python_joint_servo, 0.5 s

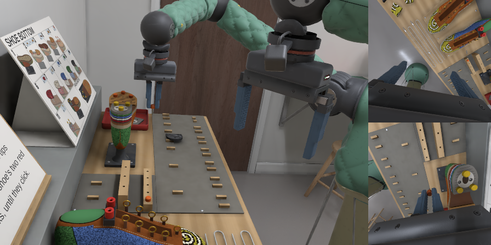R joints -5 114 9 113 -67 83 -24, 604 -560 193, 1 1 -100, 75 -66 0, 13. L joints 115 14 -91 82 -67 98 -110, 769 -116 318, 0 0 -100, 0 -100 0, 110. Torso joints 528. Camera 1215 81 524, -70 -59 -40, -67 73 10
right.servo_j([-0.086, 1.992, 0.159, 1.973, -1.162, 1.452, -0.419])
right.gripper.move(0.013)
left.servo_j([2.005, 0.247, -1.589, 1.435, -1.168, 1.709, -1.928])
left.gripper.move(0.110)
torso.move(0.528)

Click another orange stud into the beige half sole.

right.servo_j([0.012, 1.920, 0.073, 1.765, -1.218, 1.578, -0.643])
right.gripper.move(0.000)
left.servo_j([2.004, 0.248, -1.589, 1.435, -1.168, 1.709, -1.929])
